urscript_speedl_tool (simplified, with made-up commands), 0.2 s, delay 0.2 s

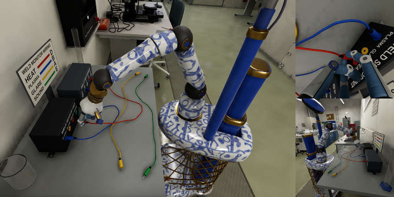R -238 588 508, -41 91 -1, -91 -41 -4, 20, tips 0 28 102, 13 3 148, -12 4 147. Base. Camera 650, 5 65 76, 100 -7 0

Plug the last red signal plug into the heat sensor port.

speedl(in_tool([-0.026, 0.032, 0.008, -0.02, -0.02, 0.05]), a=5)
rq_move(246)
set_thumb([0.000, 0.000, 0.000])
set_index([0.000, 0.000, 0.000])
set_middle([0.000, 0.000, 0.000])
set_base([0.000, 0.000, 0.00])
